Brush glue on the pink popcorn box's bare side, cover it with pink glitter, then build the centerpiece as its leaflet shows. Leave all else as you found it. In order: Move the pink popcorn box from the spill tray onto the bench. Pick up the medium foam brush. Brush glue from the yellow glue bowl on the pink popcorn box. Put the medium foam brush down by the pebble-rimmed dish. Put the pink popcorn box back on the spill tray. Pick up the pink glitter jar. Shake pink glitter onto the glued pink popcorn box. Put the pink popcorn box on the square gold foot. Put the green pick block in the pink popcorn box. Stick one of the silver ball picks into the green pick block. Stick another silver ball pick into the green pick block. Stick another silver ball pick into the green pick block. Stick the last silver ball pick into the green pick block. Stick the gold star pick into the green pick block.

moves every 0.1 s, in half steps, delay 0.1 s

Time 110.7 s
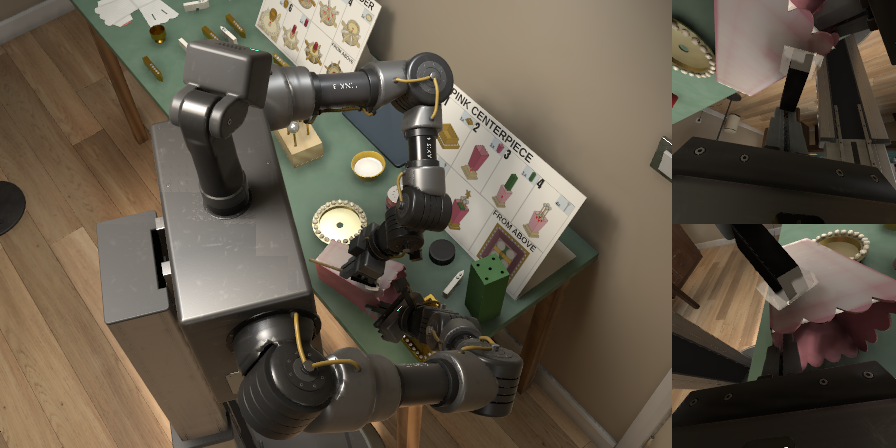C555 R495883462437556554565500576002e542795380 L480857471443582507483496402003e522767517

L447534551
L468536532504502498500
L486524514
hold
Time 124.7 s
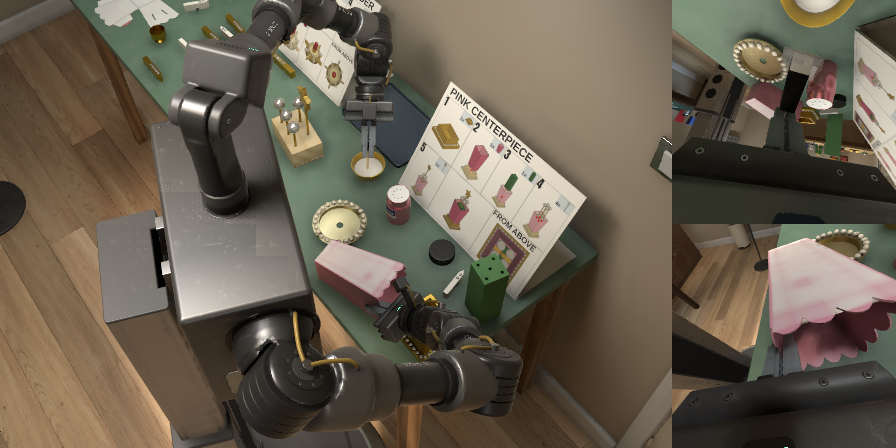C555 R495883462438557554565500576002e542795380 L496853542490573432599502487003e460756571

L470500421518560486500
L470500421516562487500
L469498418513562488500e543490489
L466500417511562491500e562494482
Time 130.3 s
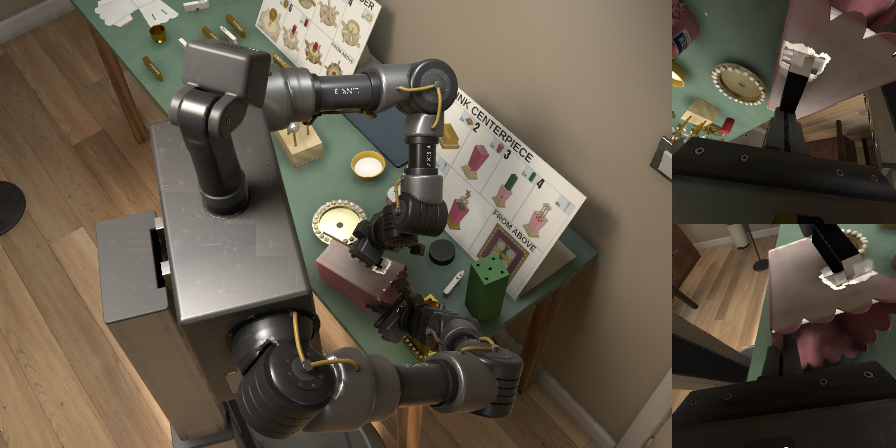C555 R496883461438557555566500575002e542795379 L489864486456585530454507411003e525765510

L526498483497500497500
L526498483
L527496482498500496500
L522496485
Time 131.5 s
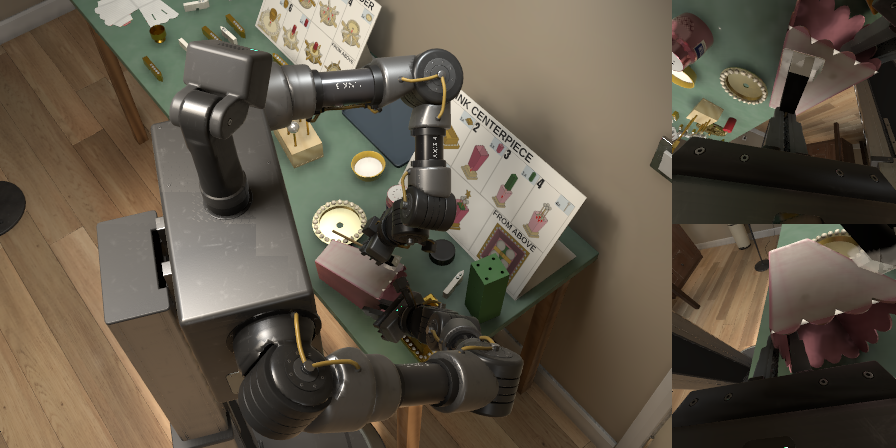C555 R495883462437556554565500576023e542795380 L494855484458587528455507411003e526759510

L494482591505460485500
R502498499 L493498600504456483500
R513486488 L485508601504456483500e425480614
R524468473500502500500 L477510598504456483500
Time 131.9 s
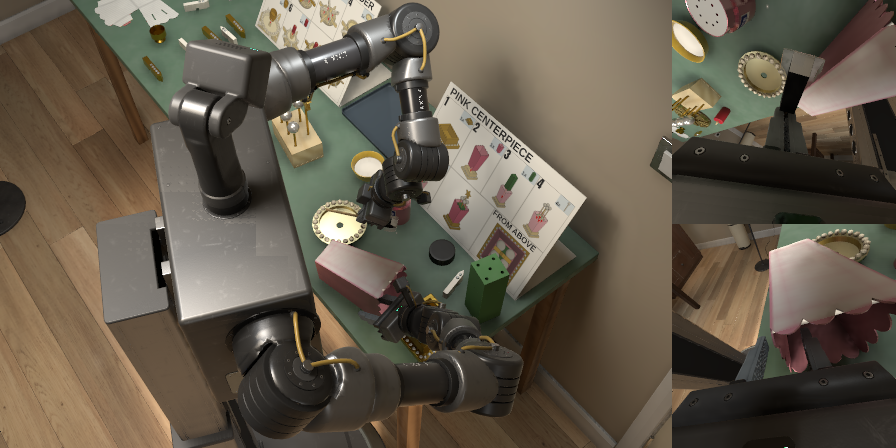C555 R496882461437557554565500576045e543794379 L492853505462591518487514402003e513751538

R535444460500504500500 L468512591504456483500e394500612
R544424450500504500500 L461512589503458486500e375510611
R549412446500504500500 L452514589501456487500e365510598
R550412441500504500500 L447516586501454487500e354508587
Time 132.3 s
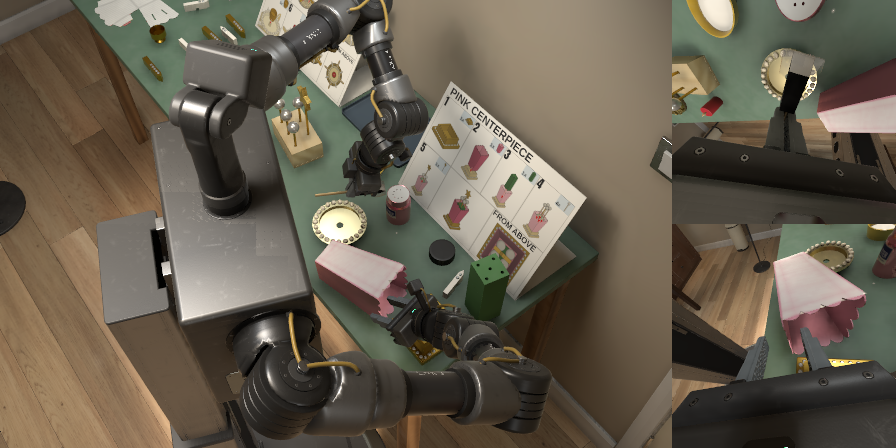C555 R505868451440557556568500574045e553783367 L484855524467594509519516403003e489751560

R547422429501506502500 L439518579502452488500e350512572
R549430418501510502500e523446391 L437518573500450489500e343514559
R549436409501512502500e511456377 L434520566500448489500
R550438406500512500500 L433524559501448491500
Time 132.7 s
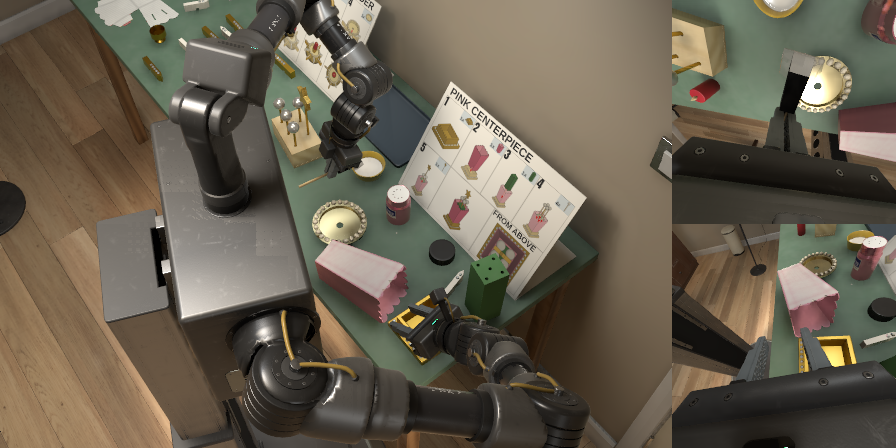C555 R515853436443557560572500569045e559771346 L471859539473596498553513416003e457753573

R549440407500512500500 L442542549500458494500
R548442410501512502500 L456562540498468494500
R550442411501514502500 L473568528498482496500
R552440410501514502500 L487560516e500528496
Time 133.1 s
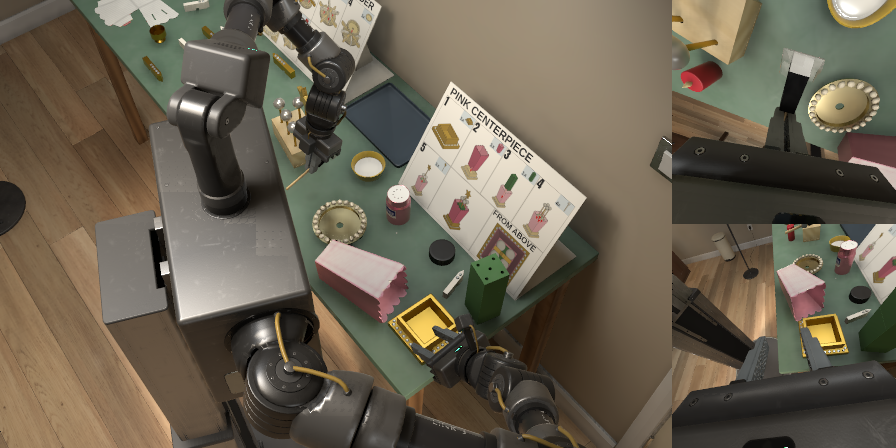C555 R523842419448557564578500563045e558762328 L462869547478597491571510431003e445753574

R550440411501512502500 L498534505e505522496
R547444414500510500500e457460403 L500512500e499510498
R538454429500510500500e458470422 Le500502500
R526466446500508500500e470476447
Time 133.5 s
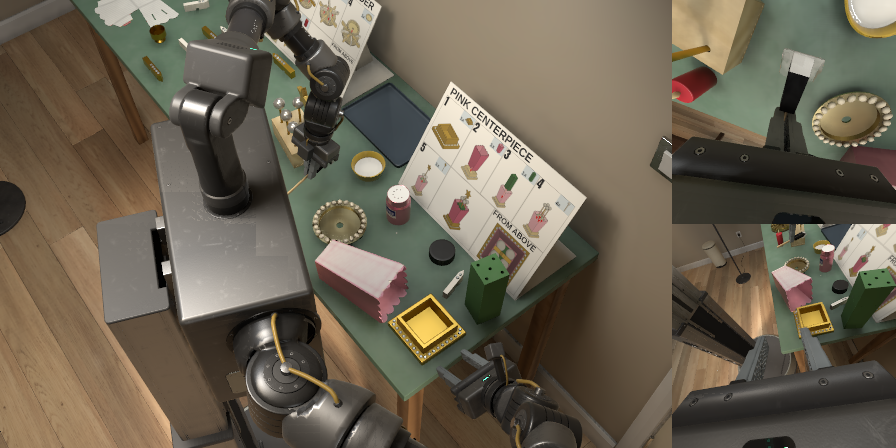C555 R534829400455557569584499555045e548750302 L461875549478597491572510431003e445758573

R515480472e486484476
Re494496491
hold
L500500500
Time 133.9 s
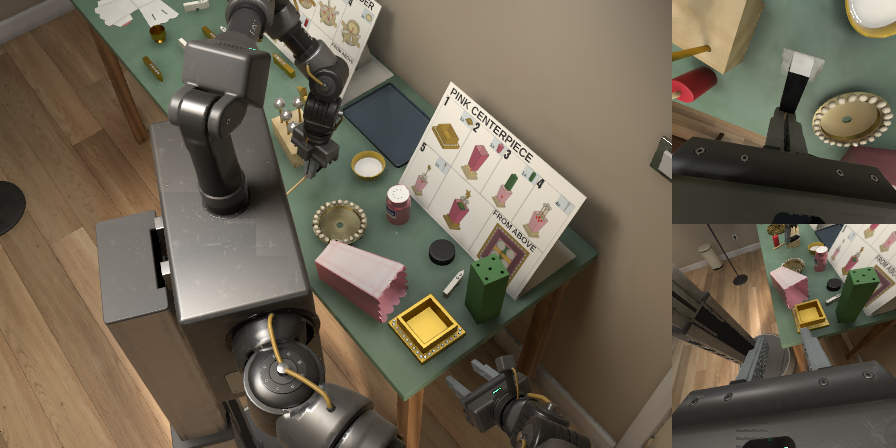C555 R536826396456557570585500553045e546748299 L461875549478597491572510431003e445757573

hold
L499514498
L499544498
L499564498
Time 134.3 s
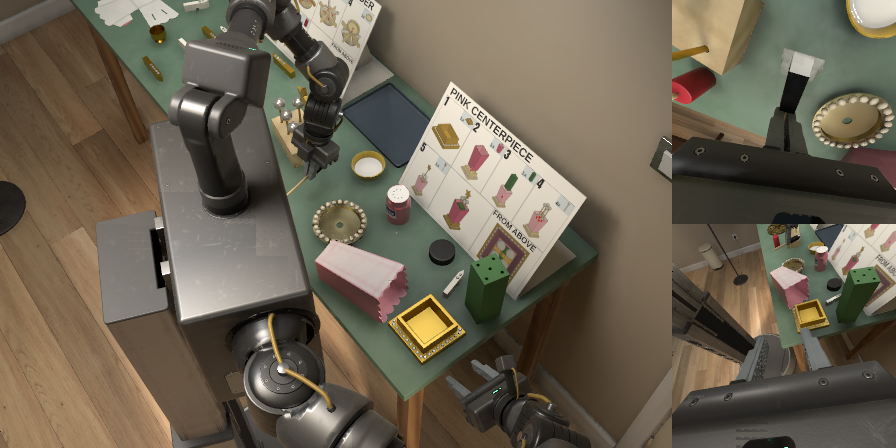C555 R536826396456556570585500553045e546748299 L461879548478597491572510431003e447760573

L500566500
L500554500
L499538498
R499500498 L499522498
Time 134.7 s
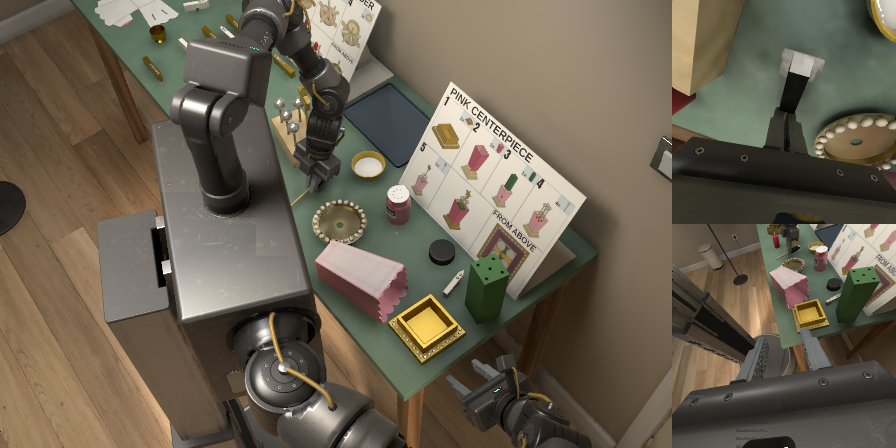C555 R536826397456557570585500553045e546748299 L461890548478597491572510431003e452767570

hold
hold
L500500500
hold
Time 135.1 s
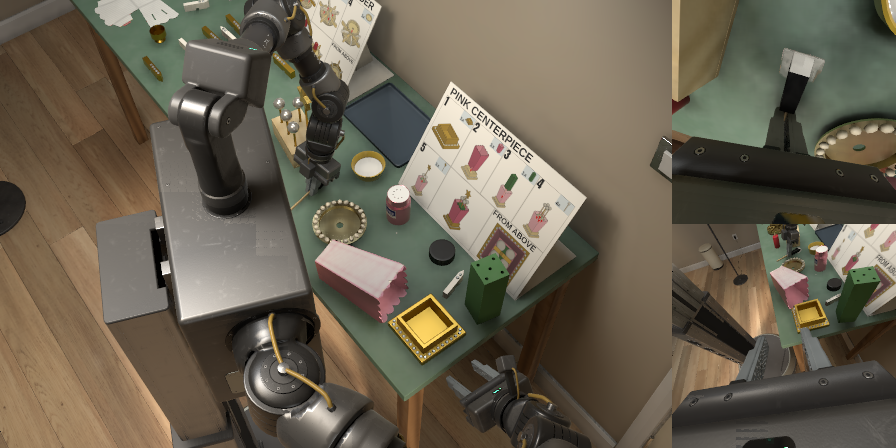C555 R536826396456557570585500553045e546748299 L461891548478597491572510431003e452768570

L500500500501500502521
hold
hold
hold
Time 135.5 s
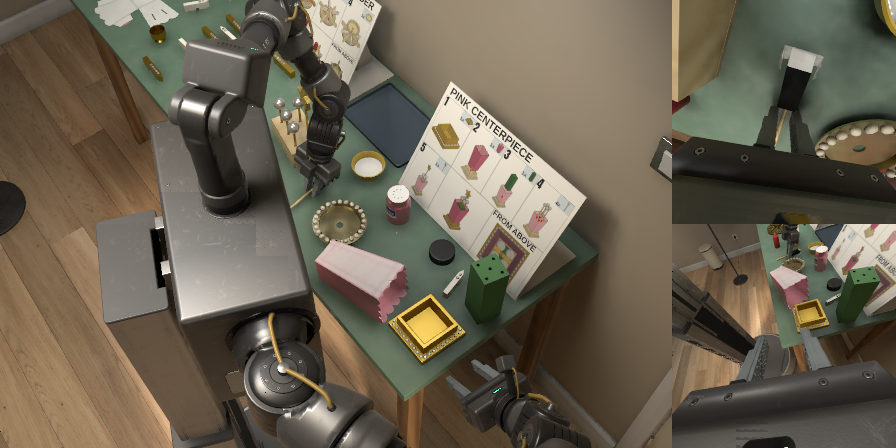C555 R536826396456557570585500553045e546748299 L461891548477597492572511431024e453768570

hold
hold
L498494501500500500540
L500468500500500500540
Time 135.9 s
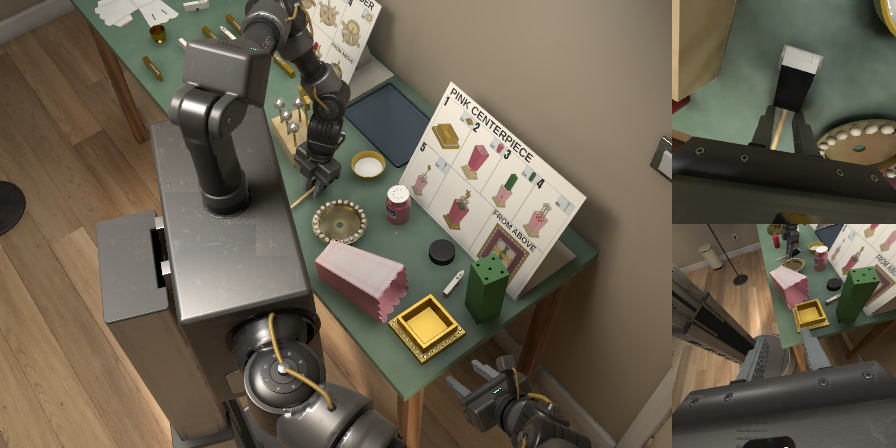C555 R536826396456557570585500553045e546748299 L461891549477597492572511431031e453768570

L502436499499500498540
L511406489499498498540
L517394474499502498540
L532406457498518496528
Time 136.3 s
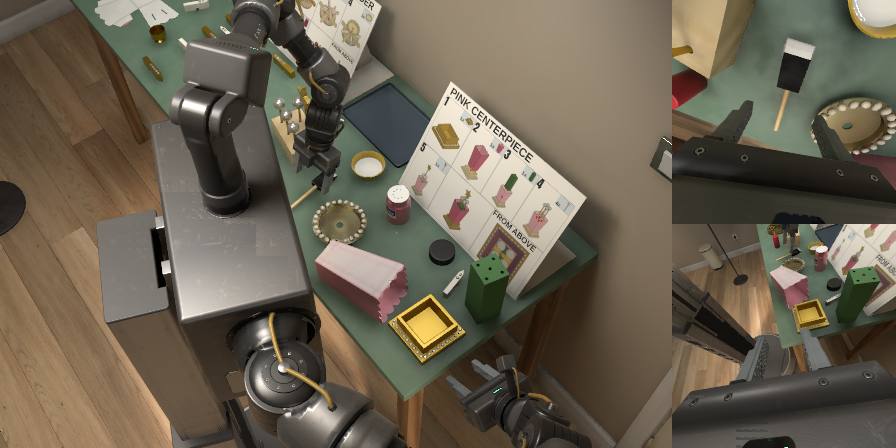C555 R536826397456556570585500553045e546748299 L463874546479597491572509431096e446758573

L544432443495538493500
L555460433492554490500
L557480427491562489500e565506491
L556490419492566486500e581514482
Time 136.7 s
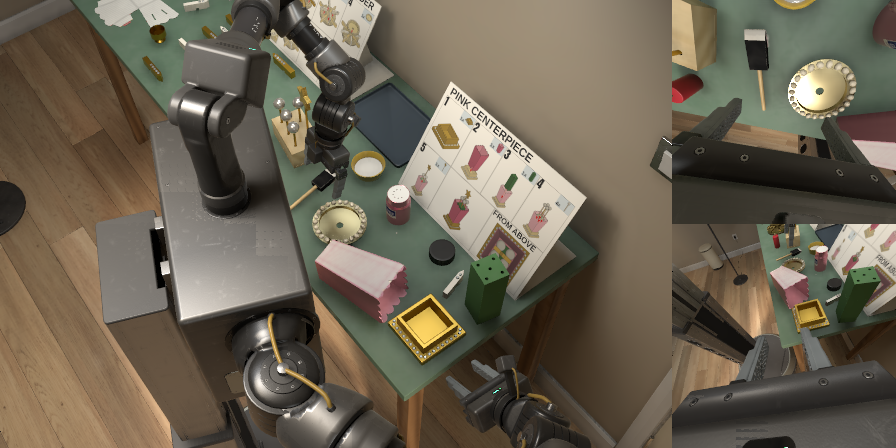C555 R536826396456557570585500553045e546748299 L473864533483598494546502411109e453757573

L555492411494568485500
L551494402495566487500
L546494395495566489500
L538494385497568488500
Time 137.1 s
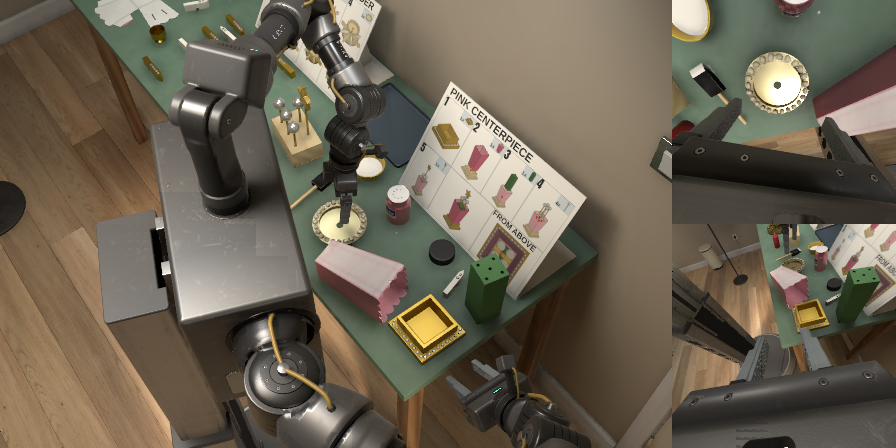C555 R536826396456557570585500553045e546748299 L484863514490599496499496400109e473762566

L529494385499566487500
L514496386499564487500e621536410
L502498393500560489500e616534397
L495498413501550493500e594534402
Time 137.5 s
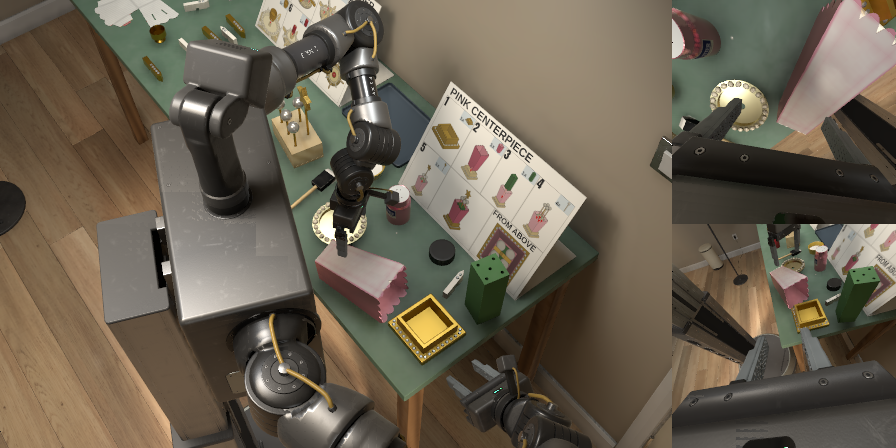C555 R536826396456557570585500553045e546748299 L487862491498600499455498411109e498770548

L492498438502536495500e565528422
L495498465500520496500
hold
hold
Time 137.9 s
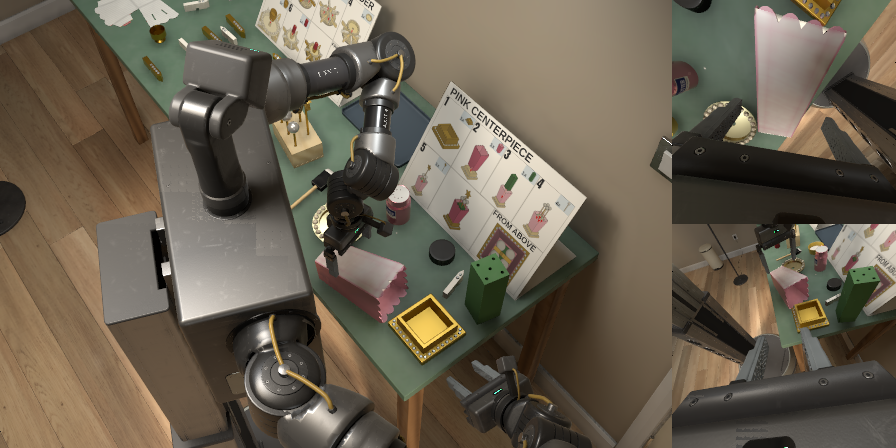C555 R536826396456556570585500553045e546748299 L486862482501600500440500420109e506774537

hold
hold
L504528498501498502500
L507556497
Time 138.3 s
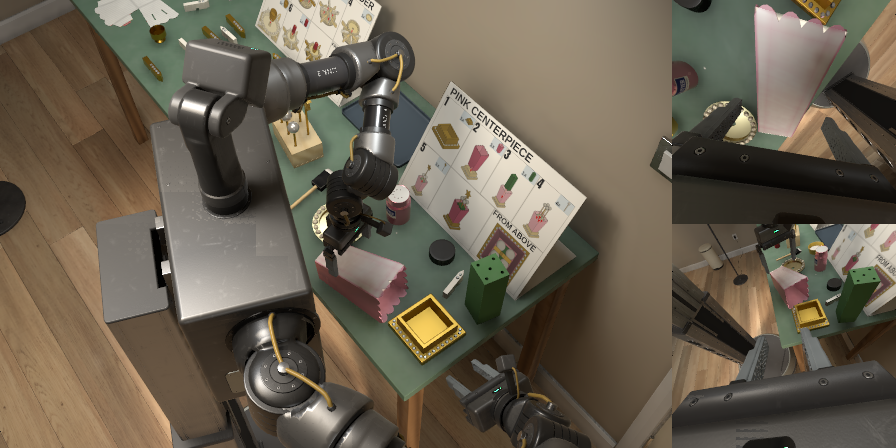C555 R536826396456556570585500553045e546748299 L487864482500600500440500420109e505775537

L506570500501496502500
L503568501
L500560500
L500548500
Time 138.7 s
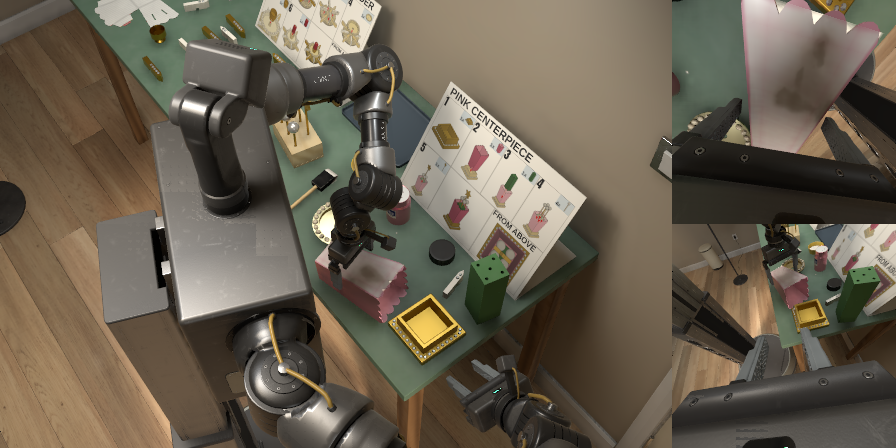C555 R536826397456557570585500553045e546748299 L487878482499600500442500419109e499784538

L500526500
hold
hold
hold
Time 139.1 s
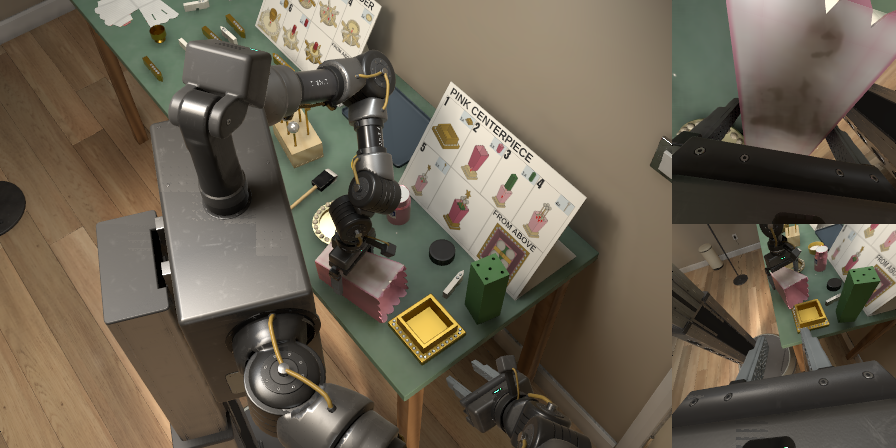C555 R536826396456556570585500553045e546748299 L487881482499600500442500419109e497786539

L500500500500500500473
hold
hold
hold
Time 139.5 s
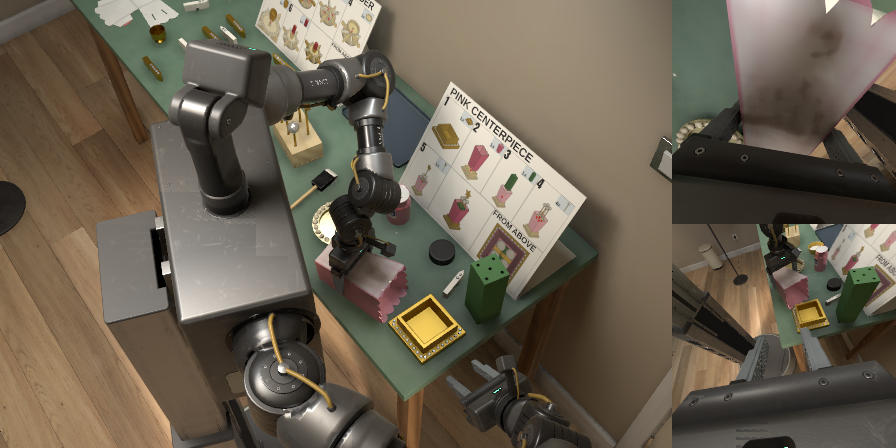C555 R536826396456556570585500553045e546748299 L487881482499600500442500419087e497786539

hold
hold
L500500500500500500495
hold
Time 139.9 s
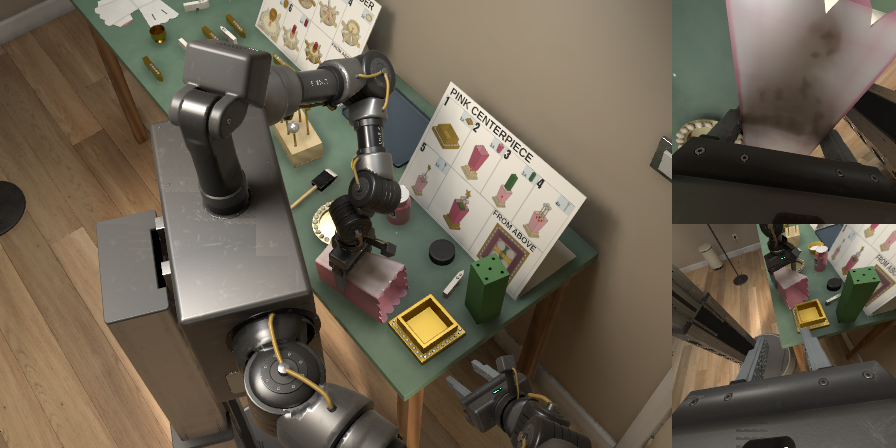C555 R536826396456557570585500553045e546748299 L488881482499600500442500419087e497786539

hold
L500468500
L501436502500498500500e532456500
L505412517500488500500e531434513
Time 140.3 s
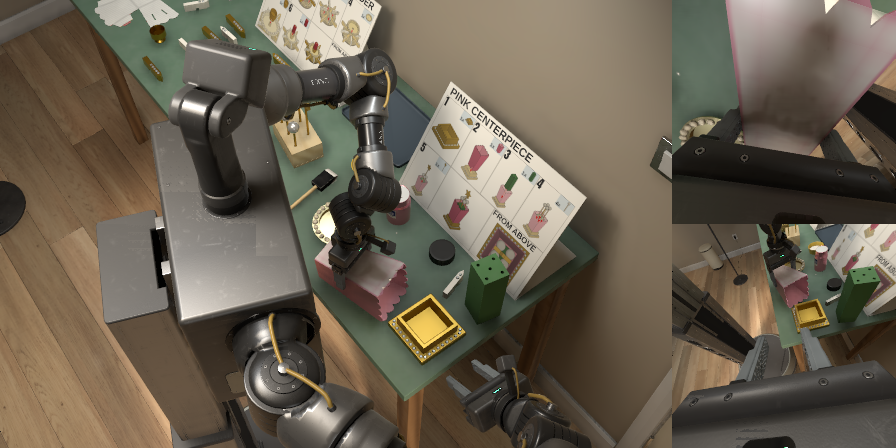C555 R536826397456557570585500553045e546748299 L488875482500600500442500418086e500782539

L506404536500474500500e518418529
L511412558500458500500e488416555
L512426573500446500500
L513438581501440502500
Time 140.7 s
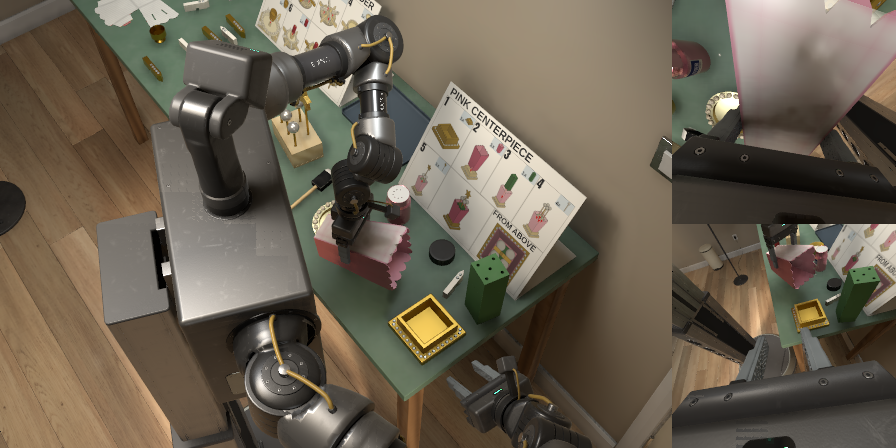C555 R537827396456556570585500553045e546748299 L490857492500600500466500406086e498766549

L516446582500440500500
L516456582500440500500
L515468580500442500500
L515480580500442500500
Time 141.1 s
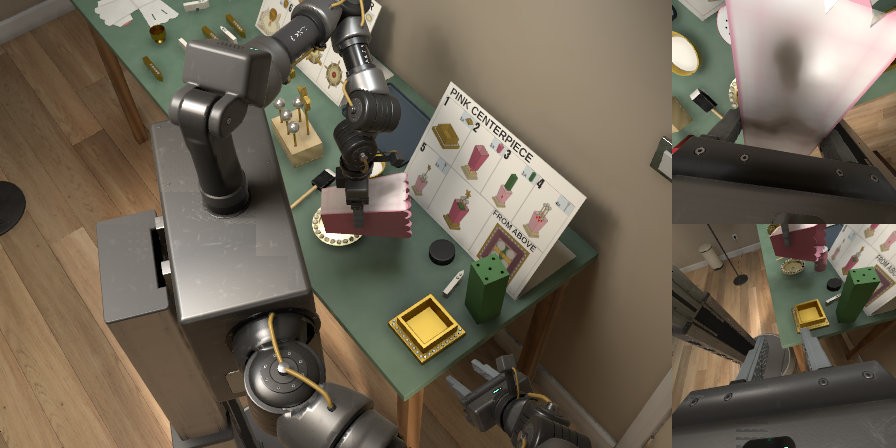C555 R536826396456556570585500553045e546748299 L493848509500600499508499400086e482754564

L515488580502442499500
L515492580502440499500
L515492580500442500500e436476524
L513494581500442500500e439478520
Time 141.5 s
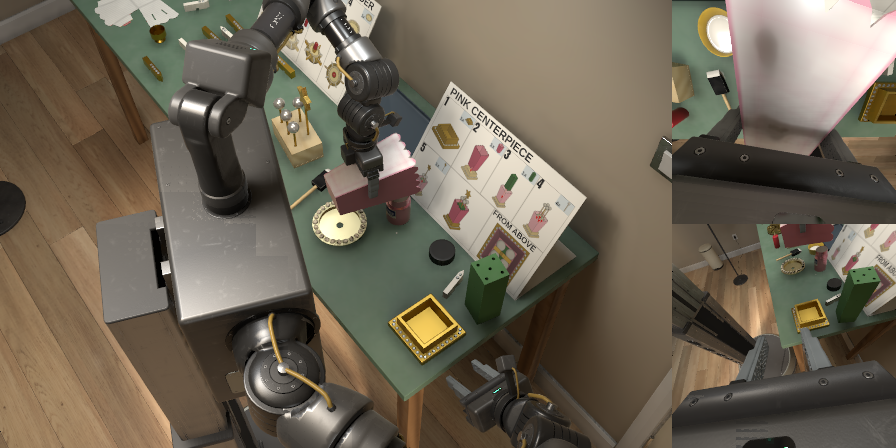C555 R536826397456557570585500553045e546748299 L496846525500600500547500412086e466749571

L515492580500440500500e448482515
L515492580502442499500
L516492582502442499500
L514492583500440500500
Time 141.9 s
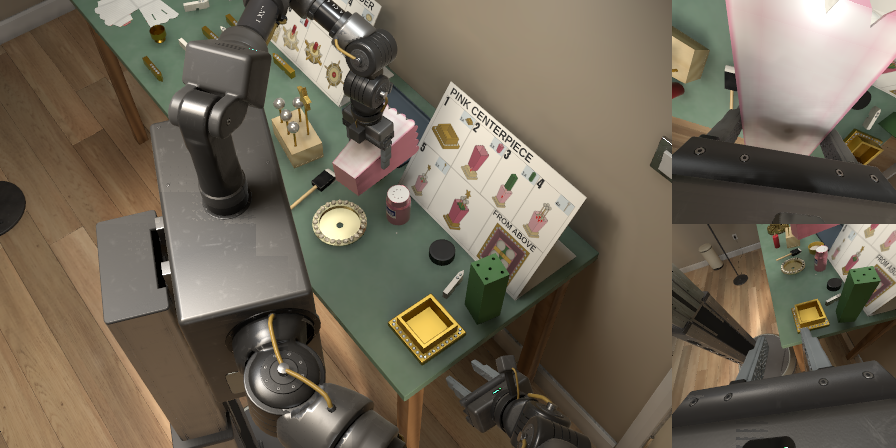C555 R536826396456557570585500553045e546748299 L499845542500600500579500439086e456746573

L513494581500440500500
L516496582500442500500
L521498584502442499500
L525502587502442499500
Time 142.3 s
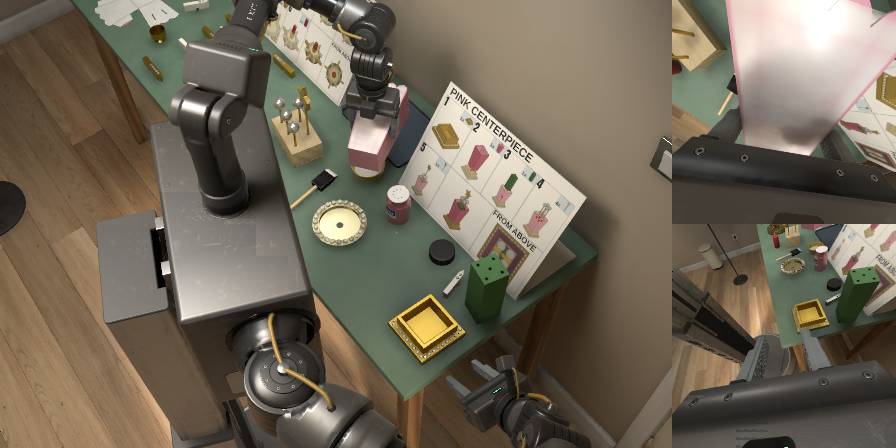C555 R536826396456557570585500553045e546748299 L502844559500600499597499477086e451745574

L527506588500442500500
L529510592501440502500
L532512595502440499500e535504495
L532512595502440499500e542504492
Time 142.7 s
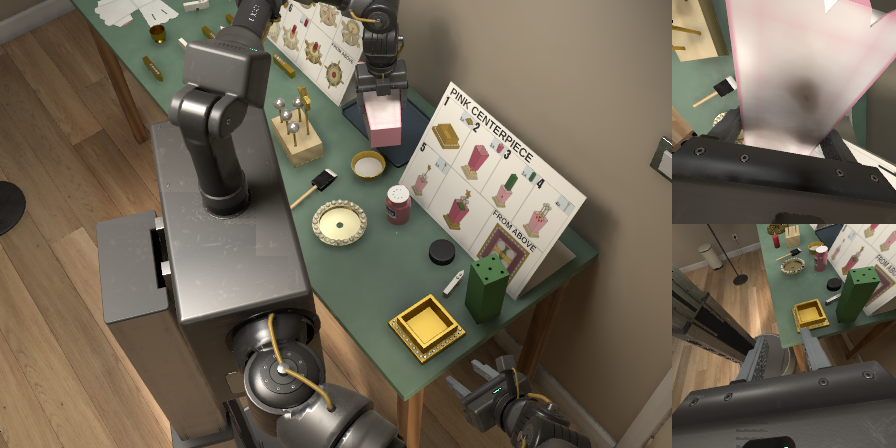C555 R536826396456557570585500553045e546748299 L508846578500600499598500519086e456746574

L532514590502442499500
L532532584500448500500
L532556573500456500500
L526582548502474499500
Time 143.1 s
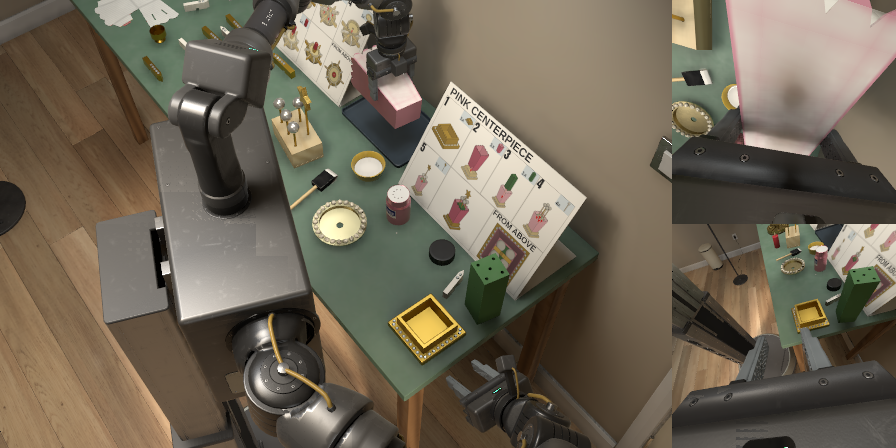C555 R536826396456557570585500553045e546748299 L515852595500600498584501554086e468752570

L520596522502490499500
L511592506
L504576500
L501562497
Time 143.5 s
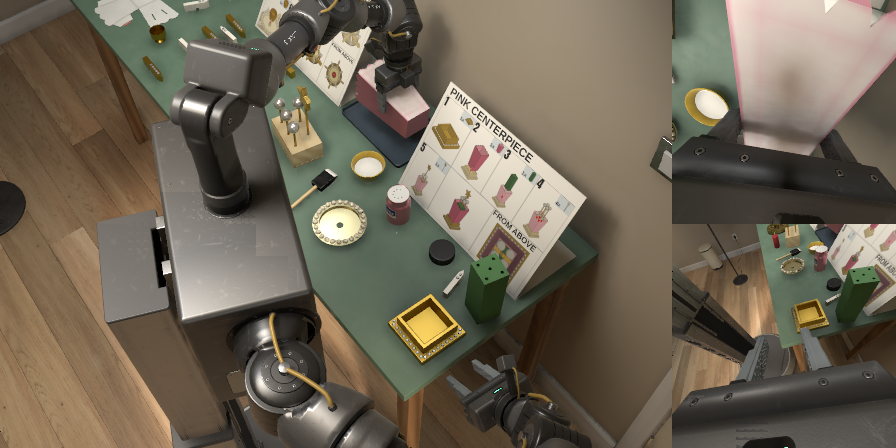C555 R536826397456557570585500553045e546748299 L517870598500600499581500558086e479766562

L499550498
L499530498
L500512500
hold
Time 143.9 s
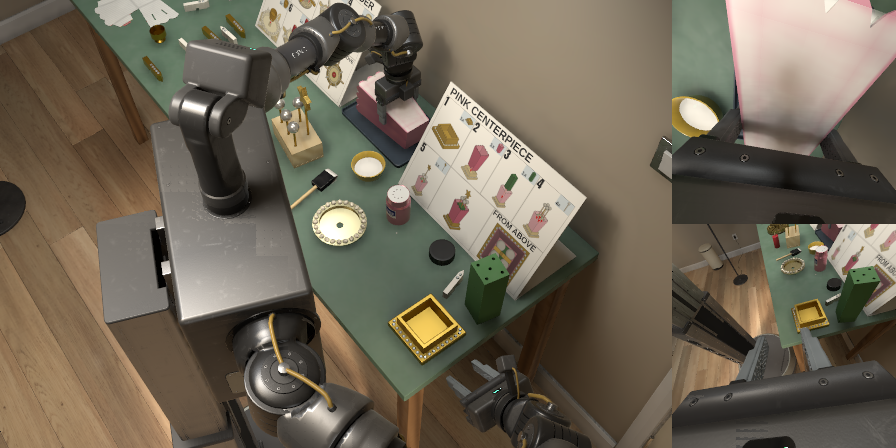C555 R536826397456557570585500553045e546748299 L517877598501600499582500558086e483773558

hold
hold
L500500500
L500506500
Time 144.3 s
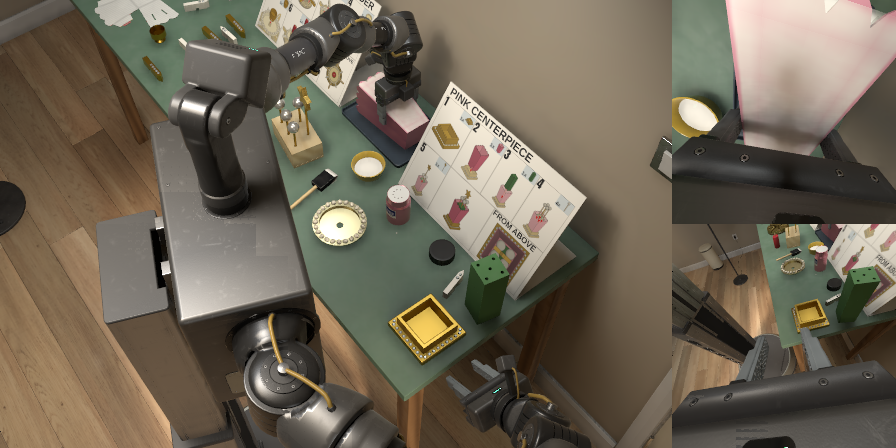C555 R536826396456557570585500553045e546748299 L517877598501600499582500558086e483773557

L499510498
L497512499
L498510501
L497510499500498500500
